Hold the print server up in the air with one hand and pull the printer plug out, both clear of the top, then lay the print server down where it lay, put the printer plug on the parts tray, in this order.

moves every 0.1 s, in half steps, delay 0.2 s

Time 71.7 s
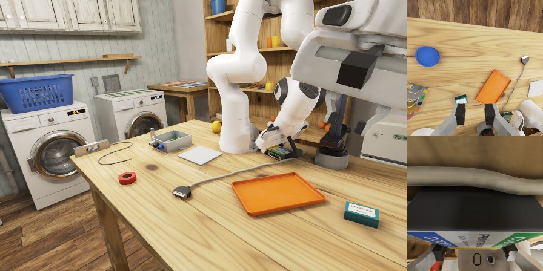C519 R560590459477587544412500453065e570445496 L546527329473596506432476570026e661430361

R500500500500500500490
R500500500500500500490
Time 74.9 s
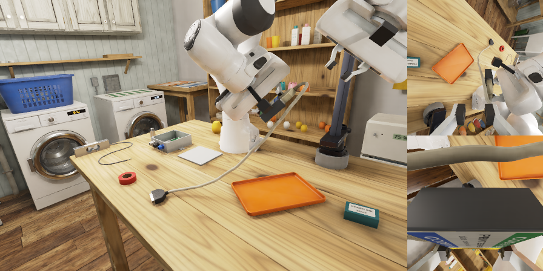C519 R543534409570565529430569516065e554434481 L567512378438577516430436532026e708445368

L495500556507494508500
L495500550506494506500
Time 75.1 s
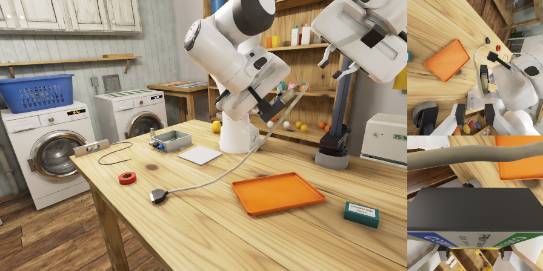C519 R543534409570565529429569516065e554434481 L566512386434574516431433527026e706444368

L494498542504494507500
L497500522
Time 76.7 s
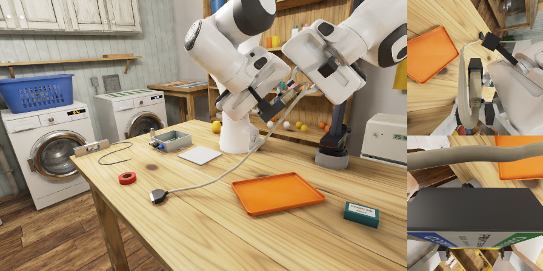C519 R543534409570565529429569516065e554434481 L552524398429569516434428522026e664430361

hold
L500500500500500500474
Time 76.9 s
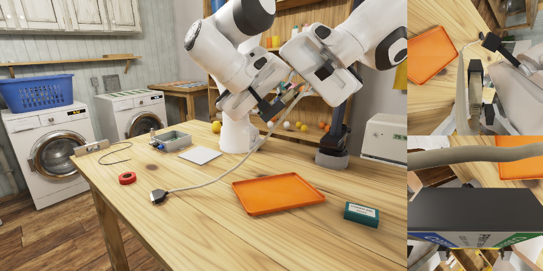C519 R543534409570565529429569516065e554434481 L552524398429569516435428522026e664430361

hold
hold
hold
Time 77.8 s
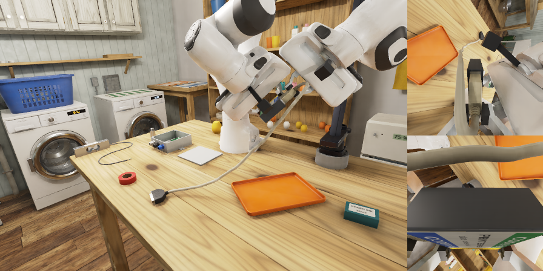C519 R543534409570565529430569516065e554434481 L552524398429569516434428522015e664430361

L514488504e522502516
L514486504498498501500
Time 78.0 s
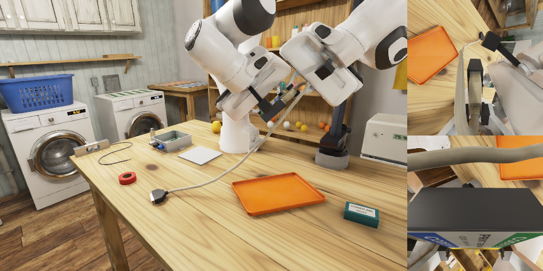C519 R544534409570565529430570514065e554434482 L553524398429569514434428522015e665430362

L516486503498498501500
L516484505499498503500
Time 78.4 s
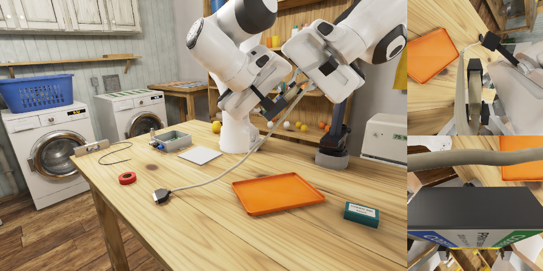C519 R544534409570565529430570513065e554435482 L554522398429569512434428522015e670431367

L512486498
L511488496
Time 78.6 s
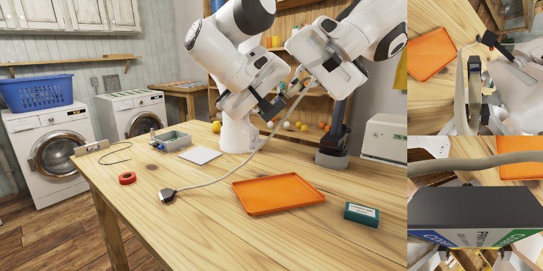C519 R543534409570565529430569516065e554434481 L556520399428568512435428522015e676432370

L509494495
L504498499
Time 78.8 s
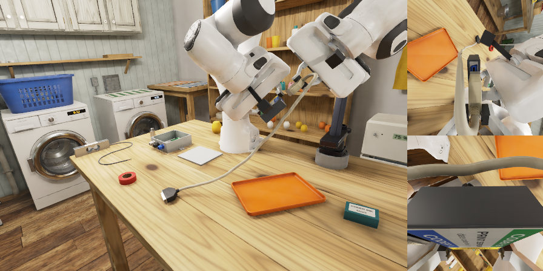C519 R543534409570565529430569516065e554434481 L558519399428569512435428522015e682434374

hold
hold
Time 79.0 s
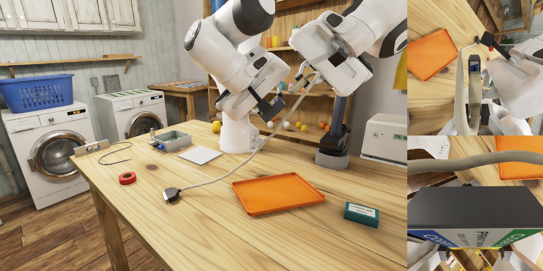C519 R543534409570565529430569516065e554434481 L558519398428569512435428522015e684435374

hold
hold
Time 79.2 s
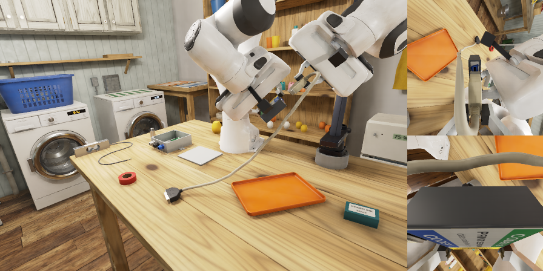C519 R543534409570565529429569516065e554434481 L558519398428569512435428522015e684435374

hold
hold
L504492480
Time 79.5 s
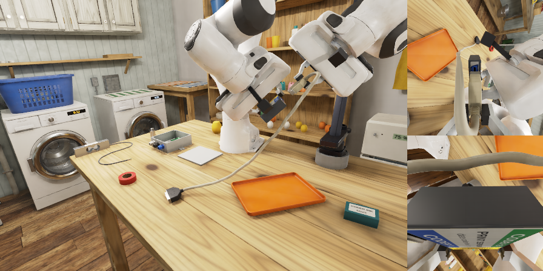C519 R543534409570565529429569516065e554434481 L558519398428569512435428522015e683435374

L506484458499498498500
L511484442499496492500
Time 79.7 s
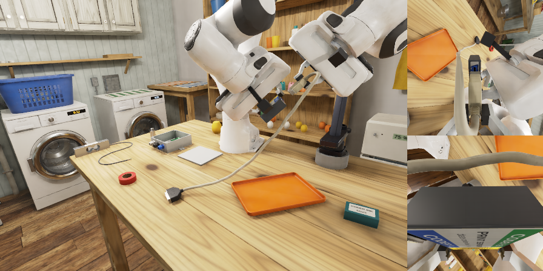C519 R543534409570565529430569516065e554434481 L558518397428569511435428522015e685435374

R499502503 L517490434501490485500
R498518513499494509500 L524496431502486480500
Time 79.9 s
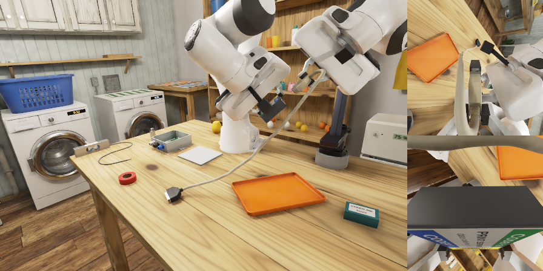C519 R543534409570565529430569516065e554434481 L560517389431572510431431521015e693439377

R498538526499488517500 L526504431501482477500
R499552536499484523500e528512514 L520512431500482475500
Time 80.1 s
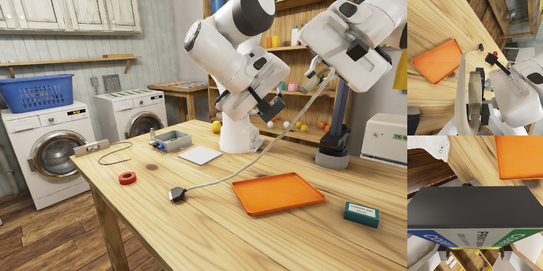C519 R543537411567568531426566513065e554434482 L562516381437577507424436515015e701444382

R498560540498480526500e533514517 L510520432502482474500
R500562540498478528500e531514519 L494530437503484476500
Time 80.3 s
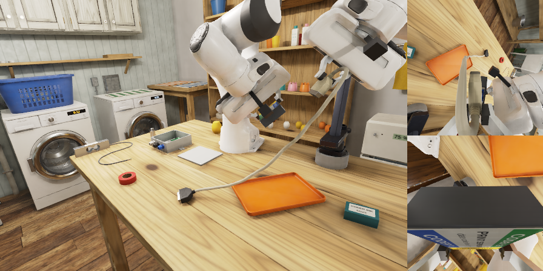C519 R543542414561572534422561510065e557435483 L564518376443582504419442511015e703448387

R505560534498480528500e526514521 L484538442502486480500
R509558529497480528500e521512520 L482536449501488485500
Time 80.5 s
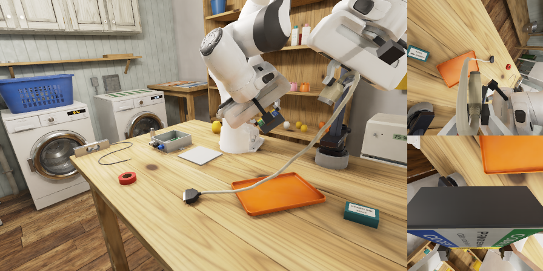C519 R543549418550578538415553503065e560437485 L564521368451587501413451505015e698446390

R514556523497478528500e518510515 L485530461500490487500
R519554519497478528500e513508508 L491516478500494494500
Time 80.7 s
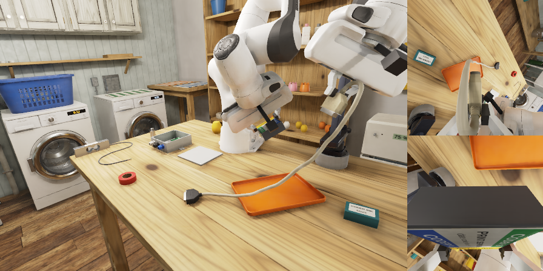C519 R544555422538583541410544496065e562438486 L562525362456590500410456501015e690442390

R520552517497478528500e512506505
R522552524496478527500e513508508
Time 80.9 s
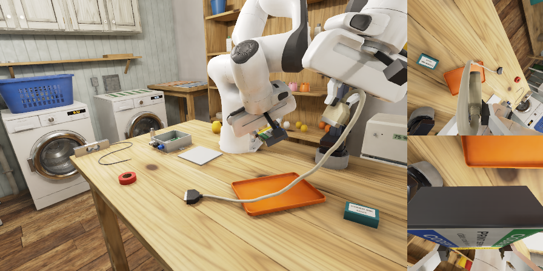C519 R546563424522587544406531486065e563439487 L560527360459591499409459498015e685440390

R522550535496480527500e514510517
R522548554496480527500e515512533 L500500500
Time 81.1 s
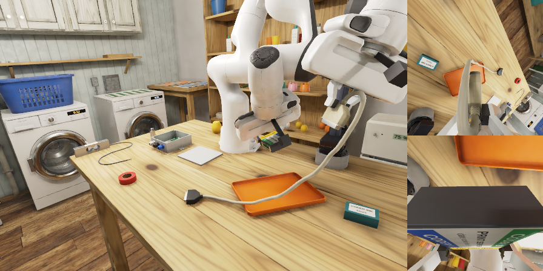C519 R549569427509589545405521477065e564439487 L560527360459591499409459498015e685440390

R521548571498480526500e511514547
R522546581499480523500e505512547
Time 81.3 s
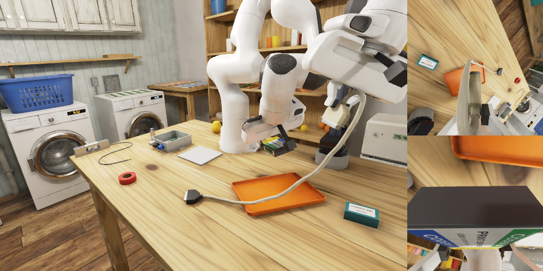C519 R551574434496589544405511470065e566440490 L560527360459591499409459498015e685440390

R525544584500480519500e495506537
R531538578502482512500e491500518
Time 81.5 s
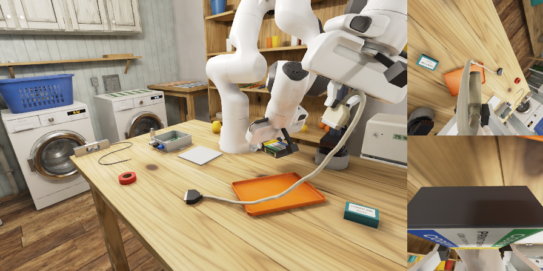C519 R553580443484589544407502463065e566442495 L560527360459591499409459498015e685440390

R535534569505486503500e494496500
R530528553506490498500
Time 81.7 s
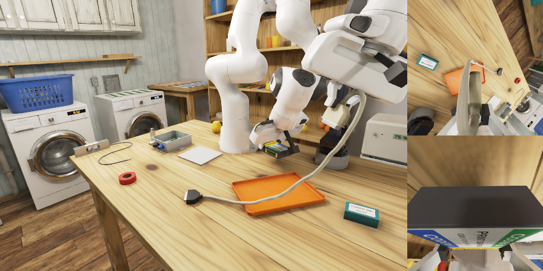C519 R557584452478587543410498457065e566442497 L560527360459591499409459498015e685440390

R521522533504494499500
R512516517
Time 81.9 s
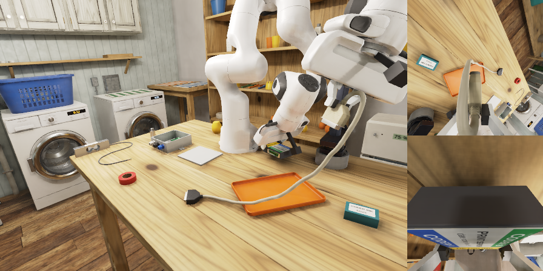C519 R560587457476586544412499453065e566442497 L560527360459591499409459498015e685440390

R506514506
R503510501
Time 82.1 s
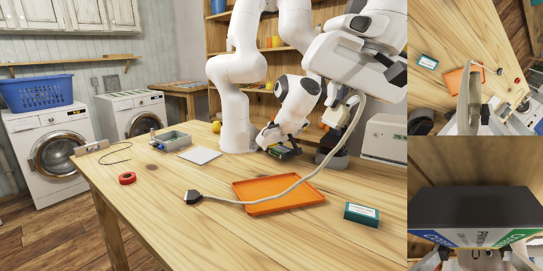C519 R560589458476586544412499453065e568443496 L560527360459591499409459498015e685440390

R500506500501500497515
hold
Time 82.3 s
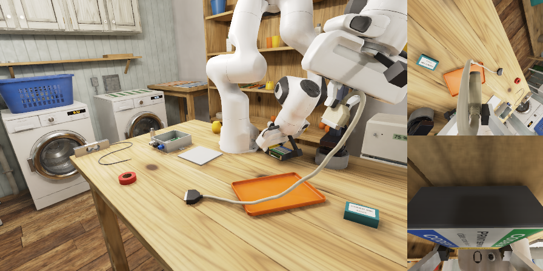C519 R561590459476586544412500453065e570444496 L560527360459591499409459498015e685440390

R501500497500500500500
hold
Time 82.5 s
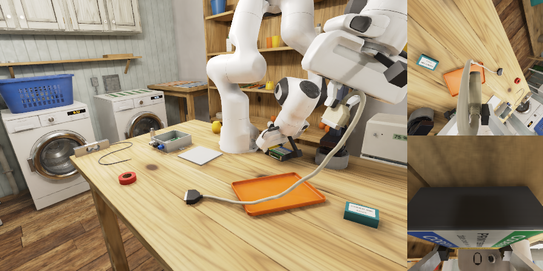C519 R561590459477586545412501453069e570444496 L560527360459591499409459498015e685440390

R500500500
hold
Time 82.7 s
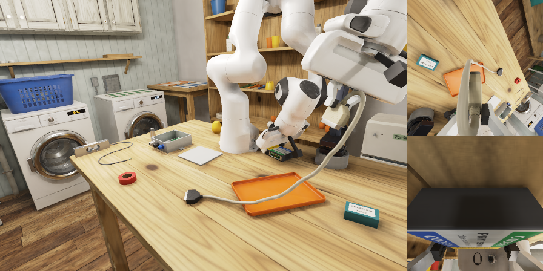C519 R561590458476586545412500453080e570444496 L560527360459591499409459498015e685440390

hold
R498478494
R493460483498502501500
R476460459496508499500
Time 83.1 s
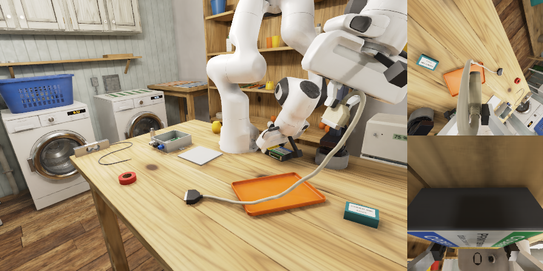C519 R560588458476586544412500453080e567442495 L560527360459591499409459498015e685440390

R458466434494514500500
R442468424494522502500
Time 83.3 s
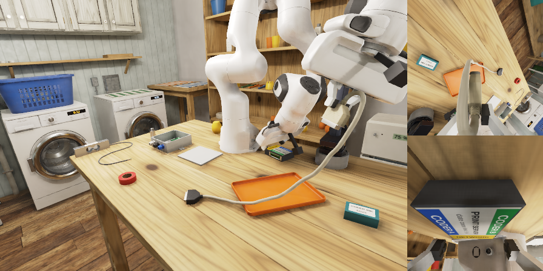C519 R558584454478587544411500455080e562440496 L560527360459591499409459498015e685440390

R433470427494528502500e527512487
R428472433494532500500e529510478
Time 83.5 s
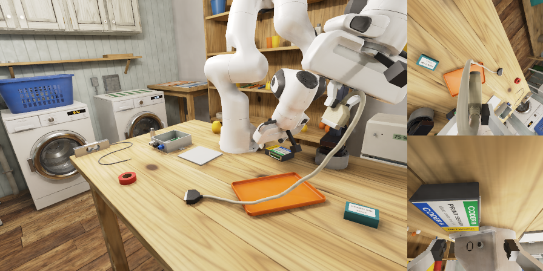C519 R554581447481588543408499460080e563440495 L560527360459591499409459498015e685440390

R424472440494536500500e525506467 L497504503
R422472452494536502500 L489522518501508497500
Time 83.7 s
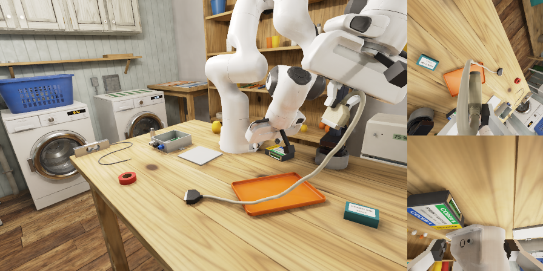C519 R547578440486589543404499471080e566441493 L560527360459591499409459498015e685440390

R416470462494536502500 L479544534503518497500
R412468474494536502500 L473562546505526496500
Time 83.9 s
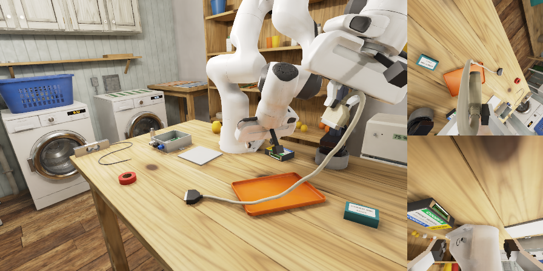C519 R538575434492590543401499484080e568442488 L560528360459591499409459499015e683439389

R408466483494536502500e517508469 L469570554507528496500
R406464494494536502500e517508467 L466574557510528497500
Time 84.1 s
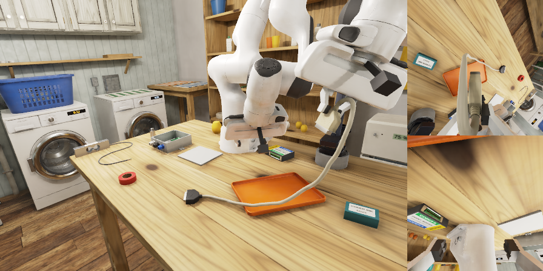C519 R529571430498591542400499498080e569442485 L557534365461592504408460506015e674434382

R403464504494536502500e511506461 L466576557510530497500
R402464508494536502500e502500453 L468578558508526498500
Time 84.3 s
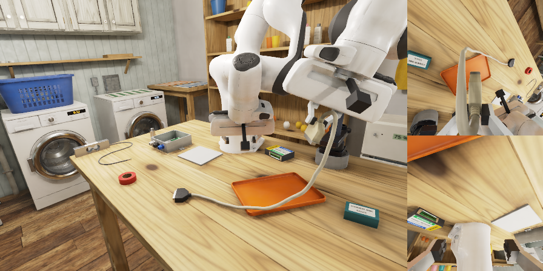C519 R519567428503592539401499512080e571443481 L553542371463592511409462515015e661431375

R404464510496534501500e492496448 L473576559504518499500
R415468508496530501500e484494450 L480576557500504500500
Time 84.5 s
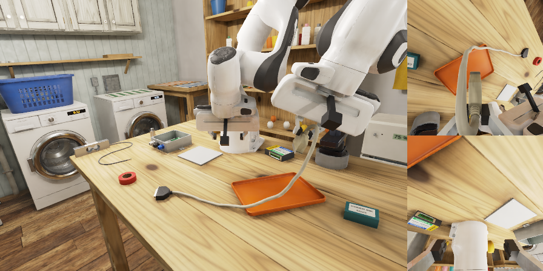C519 R508563429509593536403499525080e571443476 L550550377466592518411462524015e647431367

R430474510498524501500 L488572554497490503500
R458484507498514501500 L497556543493482504500
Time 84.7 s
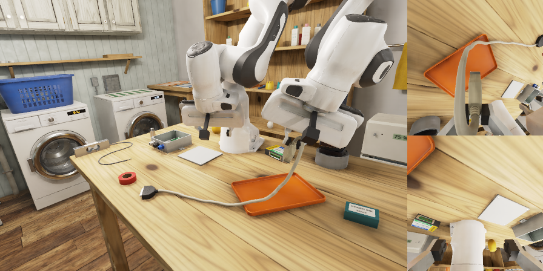C519 R498559430513593533407500537080e569442471 L547559384468592520412463529015e634434362

L502538531493480504500
L505528522494480506500
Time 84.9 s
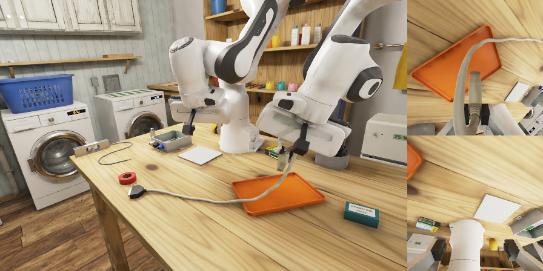C519 R491557431517594530411501545080e567441468 L546568390466593516410463523015e626438364

L508540518492478507500
L507554517491480505500
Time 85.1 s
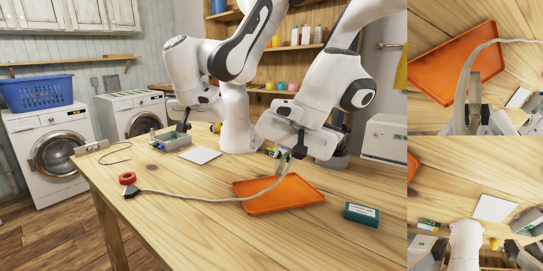C519 R491557431516594530411501545080e567441468 L547571392463592511409462517015e623440369

L505554509494486502500e457538541
L501542504e463530514
